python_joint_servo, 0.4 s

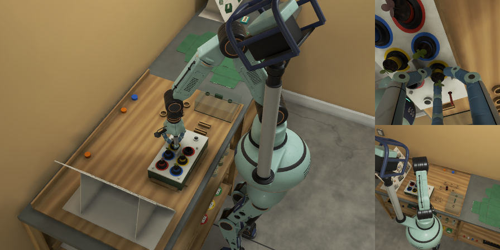R joints -29 20 125 -6 32 88, 336 187 959, 0 -2 -100, 59 -80 1, 28, tips 0 -22 147, 19 11 147, -19 11 146. Torso joints 314. Base. Camera -213 1238 2313, 29 -63 -72, -90 -44 2
arm.servo_j([-0.511, 0.348, 2.184, -0.109, 0.553, 1.537])
arm.gripper.move(0.028)
arm.move_thumb(0.000, -0.022, 0.147)
arm.move_index(0.019, 0.011, 0.147)
arm.move_middle(-0.019, 0.011, 0.146)
torso.move(0.314)
base.move(0.000, 0.000, 0.000)

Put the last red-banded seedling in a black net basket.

arm.servo_j([-0.511, 0.338, 2.183, -0.107, 0.563, 1.535])
arm.gripper.move(0.030)
arm.move_index(0.020, 0.012, 0.147)
arm.move_middle(-0.020, 0.012, 0.146)
